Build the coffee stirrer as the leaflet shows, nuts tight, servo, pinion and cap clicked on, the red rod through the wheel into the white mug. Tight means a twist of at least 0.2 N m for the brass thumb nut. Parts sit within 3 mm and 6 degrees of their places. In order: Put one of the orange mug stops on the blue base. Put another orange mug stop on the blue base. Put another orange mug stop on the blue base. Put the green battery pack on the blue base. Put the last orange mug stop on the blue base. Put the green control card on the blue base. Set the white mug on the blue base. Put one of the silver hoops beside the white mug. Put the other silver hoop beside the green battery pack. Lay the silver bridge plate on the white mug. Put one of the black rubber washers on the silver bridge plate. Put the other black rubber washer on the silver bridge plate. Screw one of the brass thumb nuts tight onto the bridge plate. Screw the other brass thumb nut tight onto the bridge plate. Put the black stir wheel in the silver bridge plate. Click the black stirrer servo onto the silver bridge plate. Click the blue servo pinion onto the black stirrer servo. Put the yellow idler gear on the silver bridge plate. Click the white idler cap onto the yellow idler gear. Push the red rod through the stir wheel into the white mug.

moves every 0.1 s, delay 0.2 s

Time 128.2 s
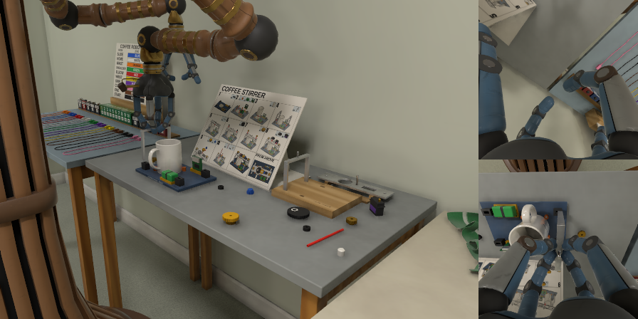C518 R432580570499600499501501600013t500485678i517504678m502518678r486497677e513506504 L440549647500600500425500434031t500525663i637500665m500475663r357500660e337488638

Rt503516490
R501500498t503516490 L500498497i505500496
R501500498500500499500t503516490 Li505500496
Rt503516490 L500498497i505500496
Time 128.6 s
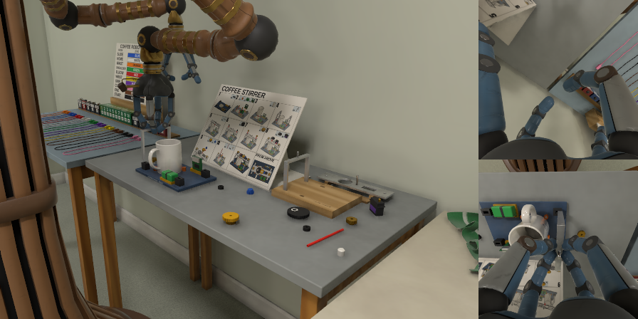C518 R432580570499600500501500600013t500485678i517504678m502518678r486497677e513506504 L440549647500600500425500434031t500525663i639500664m500475663r357500660e337488638

Rt503516490 Li504500496
Rt503516490 Li503500497
Rt503516490
R501500498501499500500t503516490
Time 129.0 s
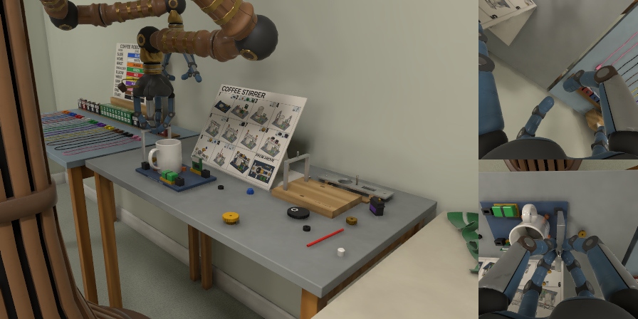C518 R433580570500600499501501600013t500485678i517504678m502518678r486497677e513506504 L440549647500600500425500434031t500525663i644500660m500475663r357500660e337488638

R501502497501496499500t503516490
R501503497501496499500t503516490
R500504498501498500500t503516490
R500504498t503516490
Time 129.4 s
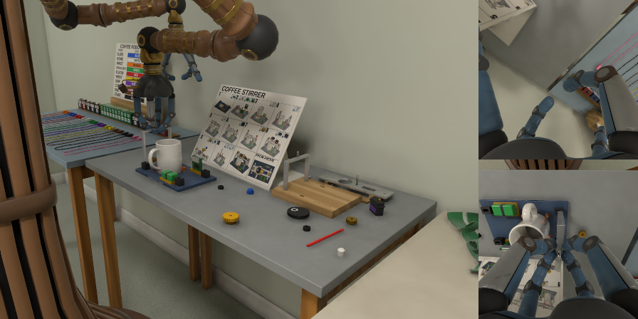C518 R433580570501600500499500600013t500485678i517504678m502518678r486497677e513506504 L440549647500600500425500434031t500525663i646500658m500475663r357500660e337488638

R500504498t503516490
R500505499t503516490
R500505499t503516490
R500504498t503516490
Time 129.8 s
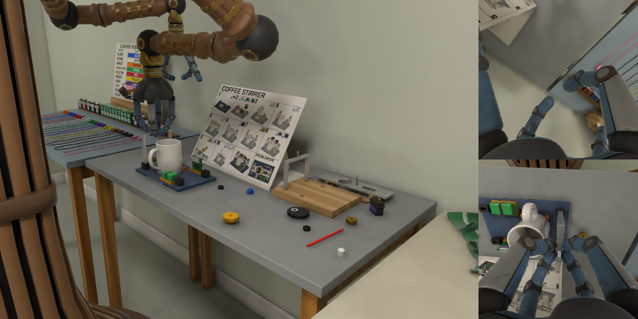C518 R433583570501600501497499600013t500485678i517504678m502518678r486497677e513506503 L440549647500600500425500434031t500525663i646500658m500475663r357500660e337488638

R500504498t503516490
R500505499t503516490
R500505499t503516490
R500504498t503516490
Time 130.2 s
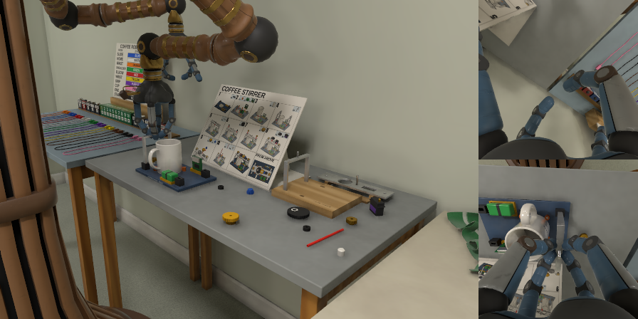C518 R433585570501600501497499600013t500485678i517504678m502518678r486497677e513507503 L440549647500600500425500434031t500525663i646500658m500475663r357500660e337488638

R500504498t503516490
R500503499t503516490
R500501499t503516490
Rt503516490
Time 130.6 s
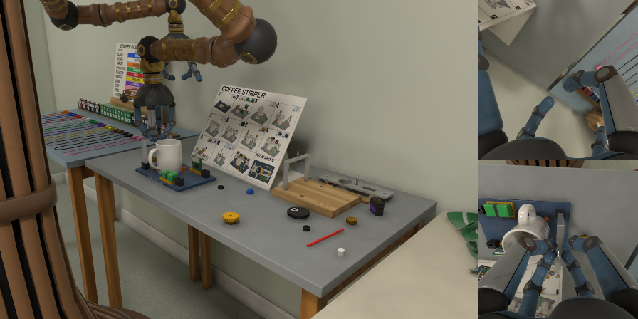C518 R433587570501600501497499600013t500485678i517504678m502518678r486497677e512508502 L440549647500600500425500434031t500525663i646500658m500475663r357500660e337488638

Rt503516490
Rt503516490
Rt502509495i489493494m495489494r509505495
Rt500501500i499499500m499499500r501501500
Rt500499500i501500500m500501500r499500500
Rt500499500i501499500m499502500r498501500
Rt500498499i502499499r497501499 L500499499
Rt500498500i502499500m499502500r497501500
R500495499t500490499i509497500m498509500r490502501
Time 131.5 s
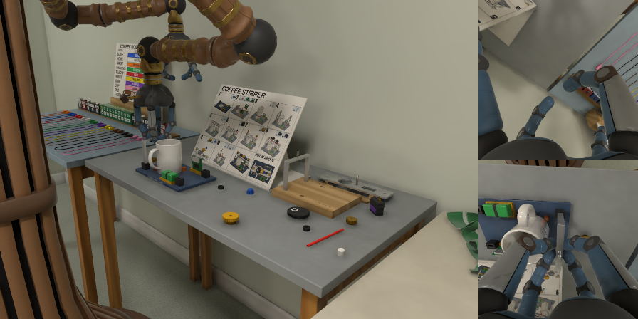C518 R433588570501600501497499600017t500483679i519506678m503520678r485496677e512508502 L440549647500600500425500434031t500525663i646500658m500475663r357500660e337488638

R500485498t500485500i514495501m497514501r486503502
R500479498t500490500i510496501m498510501r489502502e504490506
R500479499i503498501m499503501
R500484499t500501500m500498500
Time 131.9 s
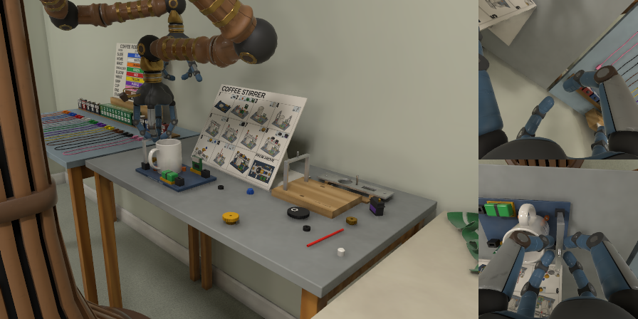C518 R433585570501600501497499600035t500473678i527502678m501528678r476499677e512508502 L440549647500600500425500434031t500525663i646500658m500475663r357500660e337488638

R500492498
R500498499r500501500
hold
hold
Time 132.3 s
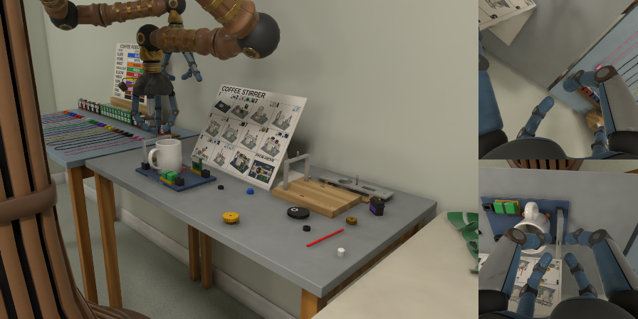C518 R433578570501600501497499600041t500470678i530501679m500530679r470499679e514505504 L440549647500600500425500434031t500525663i646500658m500475663r357500660e337488638

R505492495t500495500i505499500m500505500r495500500
R513485491501500499500
R528489484502500498500i504500500
R540497477502500498500e527489465
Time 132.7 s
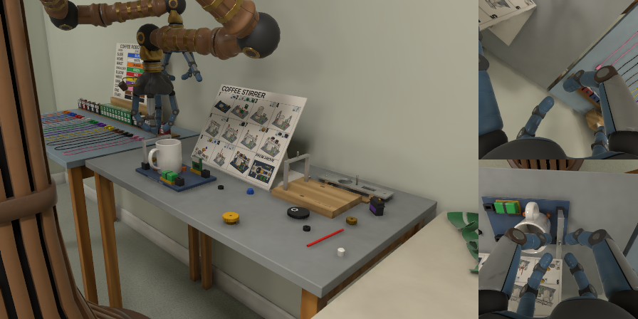C518 R434577569501600501497499600042t500469678i531500679m500531678r469500679e515504503 L440549647500600500425500434031t500525663i646500658m500475663r357500660e337488638

R545500474502500498500e529487459
R545500474502501498500e526487456
R545500475503501498500e523486455
R544501475503500498500e522484454
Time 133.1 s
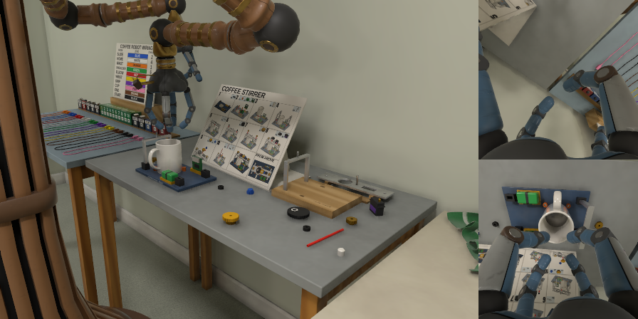C518 R450575561503600505497495600050t500465678i535500679m500535679r465500679e525500489 L440549647500600500425500434031t500525663i646500658m500475663r357500660e337488638

R545501474502500498500e519483454
R545500474502501498500e516482453
R545500475502501498500
R545501475502500498500
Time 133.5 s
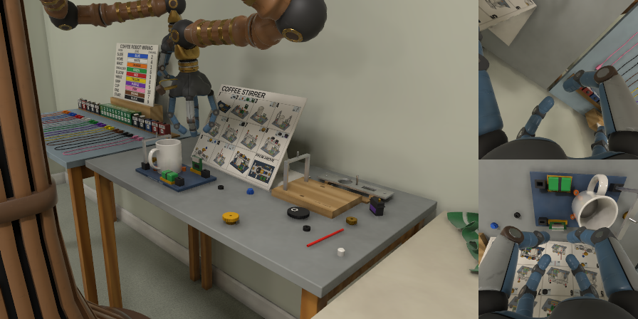C518 R470575551506599509497491600050t500465678i535500679m500535679r465500679e536493468 L440549647500600500425500434031t500525663i646500658m500475663r357500660e337488638

R545501474502500498500
R545500474503501498500e505479454
R545500475503501498500e503478456
R545500475503501498500e500479458
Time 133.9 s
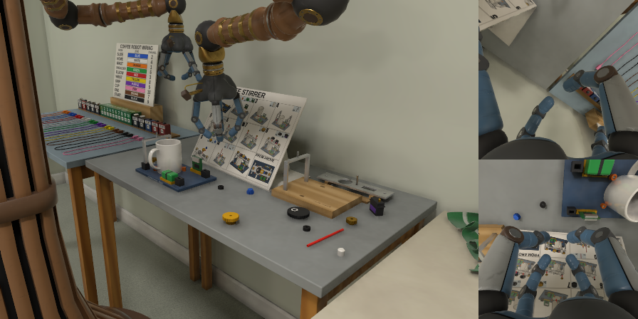C518 R491575540509599513497487599050t500465678i535500679m500535679r465500679e540485446 L440549647500600500425500434031t500525663i646500658m500475663r357500660e337488638

R545501475503501498500e498479460
R545501475503500498500
R544500475502500498500
R544500475502501498500
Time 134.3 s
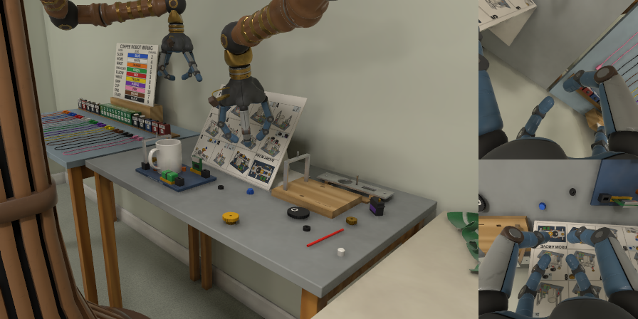C518 R511576530512598518498483598050t500465678i535500679m500535679r465500679e541475425 L441549647500600500425500434031t500525663i646500658m500475663r357500660e337488638

R543502476503501498500
R539506478503501498500e493488476
R525513485
R510517493
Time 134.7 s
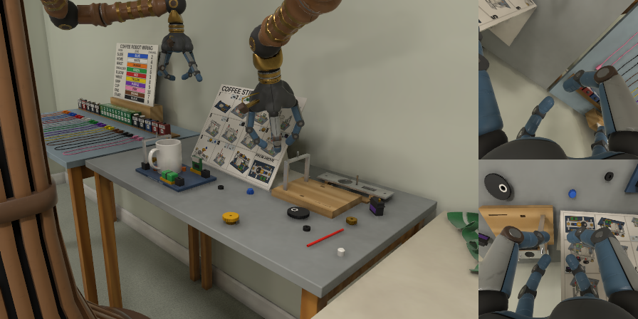C518 R532577519514597521498479598050t500465678i535500679m500535679r465500679e538468410 L441549647500600500425500434031t500525663i646500658m500475663r357500660e337488638

R501512499500500499500
hold
hold
hold
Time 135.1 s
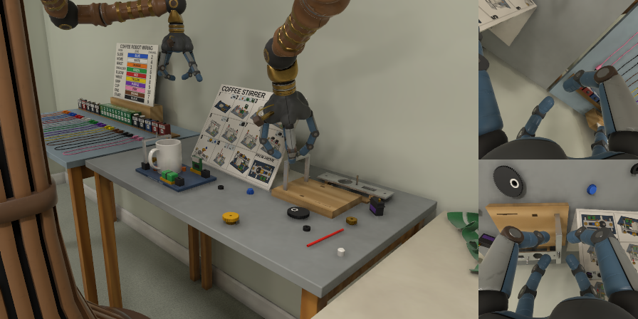C518 R539583515516596523498477597050t500465678i535500679m500535679r465500679e536468406 L441549646500600500425500434031t500525663i646500658m500475663r357500660e337488638

R499499499
hold
R499499500
hold
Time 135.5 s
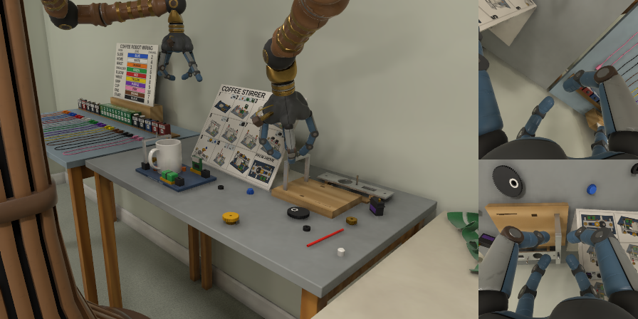C518 R539583515516596522498477597050t500465678i535500679m500535679r465500679e536469406 L441549646500600500425500434031t500525663i646500658m500475663r357500660e337488638

hold
R498499500
hold
R499500500
R500503500t500504500i495500500m500496500r505500500
R500509500
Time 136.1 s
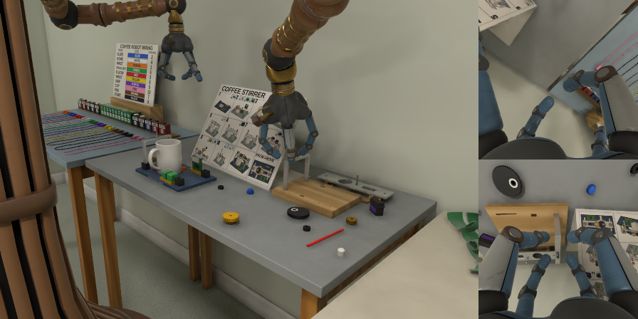C518 R539583516516596522498477597050t500465678i535500679m500535679r465500679e536469406 L441549646500600500425500434031t500525663i646500658m500475663r357500660e337488638

R499512500501500500500t500504500i495500500m500496500r505500500
R499512500t500504500i495500500m500496500r505500500
R499509499t500504500i495500500m500496500r505500500
Rt500504500i495500500m500496500r505500500
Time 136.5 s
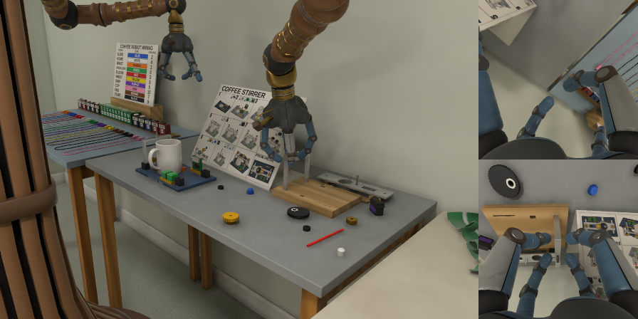C518 R539586516516596523498477597043t500469678i530500679m500531679r470500679e536471407 L441549647500600500425500434031t500525663i646500658m500475663r357500660e337488638

R499500500500500499500t500504500i495500500m500495500r505500500
R499499500t500504500i495500500m500495500r505500500
Rt500504500i494500500m500495500r505500500
Rt500504500i494500500m500495500r506500500
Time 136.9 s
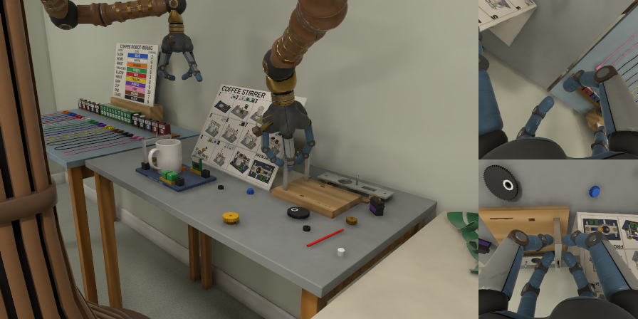C518 R539589516516596523498477597033t500474679i525500679m500527679r475500679e535473407 L441549646500600500425500434031t500525663i646500658m500475663r357500660e337488638

Rt500504500i494500499m500495500r506500499
Rt500504500i499500499m500495500r500500499
Rt500502498i493499496m499495497r506501496
Rt500507495i485499492m499487492r515501492
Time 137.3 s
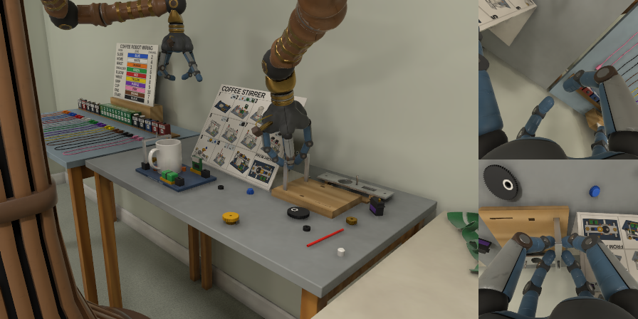C518 R539589516516596523498477597023t500479679i520501680m501521679r480500680e535473407 L441549646500600500425500434031t500525663i646500658m500475663r357500660e337488638

Rt500513492i477498487m499481488r522501488
Rt500514493m498481489r522502488
Ri481495488m496483490r518505489
Rt500511494i480494488m495484490r515507491
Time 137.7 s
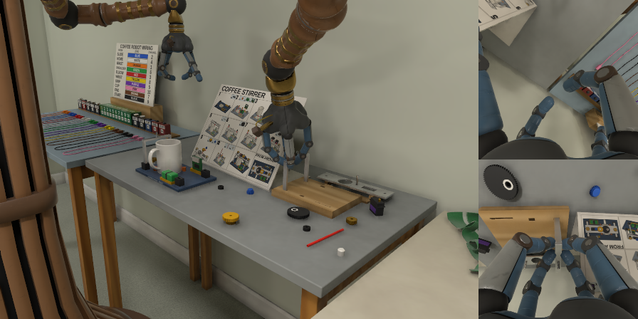C518 R539589516516596523498477597016t500481677i516503678m503517677r484497677e535474407 L441549647500600500425500434031t500525663i646500658m500475663r357500660e337488638

Ri480493488m494483490
Ri480492488r515508491
hold
R499498500
Ri480490488m493483490r515510491
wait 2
R498486500t501511493i480489487m492483490r515511491
R498472500
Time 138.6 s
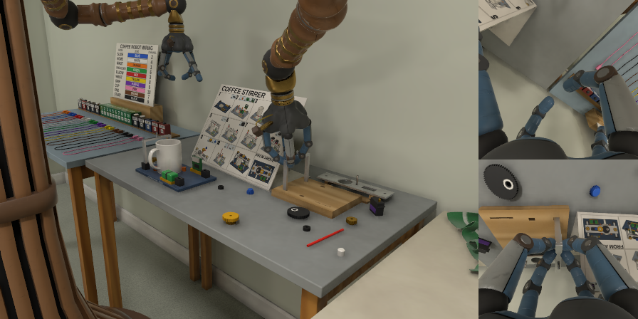C518 R539589516516596523498477597015t500483677i516503678m503517677r486496677e535473407 L441549646500600500425500434031t500525663i646500658m500475663r357500660e337488638

R499459499t501511493i480488488r515512491e506473497
R499452499e507466497
R499448500i481487488r516513490e507462499
R497447501
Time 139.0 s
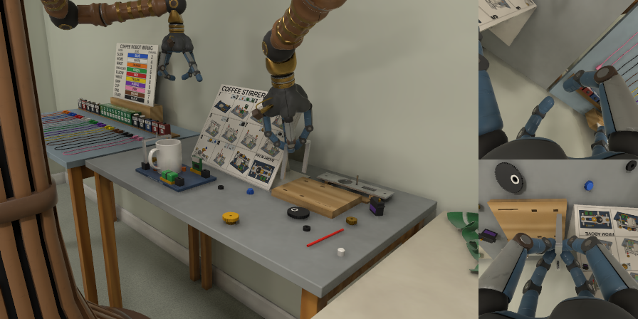C518 R539575516517596523498477597015t500483676i515503677m503517677r486496677e536466405 L441549646500600500425500434031t500525663i646500658m500475663r357500660e337488638

R491449501t501511494i481486488m492484490r516514490
R482454503
R468467505e505485508
R455482508e508499516
